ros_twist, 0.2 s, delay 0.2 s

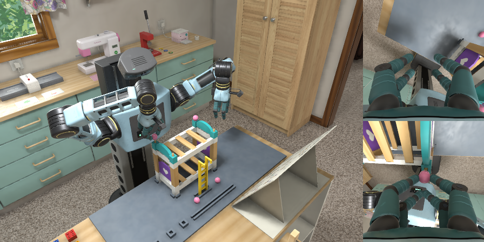R 311 -113 267, -24 17 -96, -3 -99 -17, 17, tips 19 -15 130, 19 19 130, -19 4 131, -19 -6 131. L 345 258 201, 0 0 -100, 49 -87 0, 38, tips 19 27 131, 19 -27 131, -19 -27 131, -19 27 131. Base. Camera 1069 -591 923, -63 53 -57, 66 75 -4

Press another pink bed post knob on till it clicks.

right_twist: {linear: {x: -0.001, y: 0.004, z: -0.023}, angular: {x: 0.01, y: -0.01, z: 0.01}}
right_gripper: {position: 0.002}
right_thumb: {thumb_x: 0.000, thumb_y: 0.000, thumb_z: 0.000}
right_index: {index_x: 0.000, index_y: 0.000, index_z: 0.000}
right_middle: {middle_x: 0.000, middle_y: 0.000, middle_z: 0.000}
right_ring: {ring_x: 0.000, ring_y: 0.000, ring_z: 0.000}
left_twist: {linear: {x: 0.000, y: 0.000, z: 0.000}, angular: {x: 0.00, y: 0.00, z: 0.00}}
left_gripper: {position: 0.038}
left_thumb: {thumb_x: 0.000, thumb_y: 0.000, thumb_z: 0.000}
left_index: {index_x: 0.000, index_y: 0.000, index_z: 0.000}
left_middle: {middle_x: 0.000, middle_y: 0.000, middle_z: 0.000}
left_ring: {ring_x: 0.000, ring_y: 0.000, ring_z: 0.000}
cmd_vel: {linear: {x: 0.000, y: 0.000}, angular: {z: 0.00}}
